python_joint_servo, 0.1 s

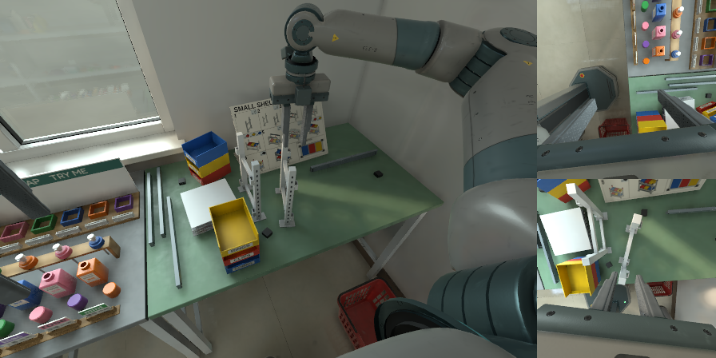R joints 106 55 -94 108 -78 96 -109, 559 -322 340, -1 0 -100, -29 -96 0, 37. L joints 114 47 -86 130 -64 96 -6, 423 201 408, 0 0 -100, 100 -1 0, 128. Torso joints 755. Base. Head -26 45. Camera 129 -36 703, 64 -31 -71, -44 -90 0
right.servo_j([1.846, 0.961, -1.642, 1.891, -1.365, 1.670, -1.908])
right.gripper.move(0.037)
left.servo_j([1.983, 0.819, -1.496, 2.264, -1.112, 1.674, -0.097])
left.gripper.move(0.128)
torso.move(0.755)
base.move(0.000, 0.000, 0.000)
head.move(-0.450, 0.779)

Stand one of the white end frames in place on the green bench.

right.servo_j([1.755, 0.933, -1.673, 1.790, -1.457, 1.592, -1.912])
left.servo_j([1.983, 0.819, -1.495, 2.264, -1.111, 1.673, -0.096])
